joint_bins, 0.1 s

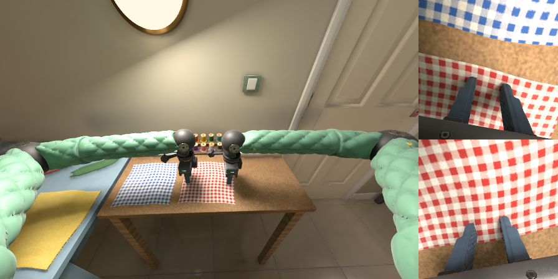R joints 82 46 -91 130 -99 88 -2, 562 -109 16, 0 0 -100, 100 -6 0, 32. L joints 78 41 -87 127 79 -92 -8, 576 75 17, 1 0 -100, 100 -6 1, 32. Torso joints 557. Base. Camera 150 -4 533, 81 -3 -58, -4 -100 0

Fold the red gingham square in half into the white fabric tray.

128 128 128 128 127 128 128 74 128 128 128 128 127 128 128 73 128 128 128 128
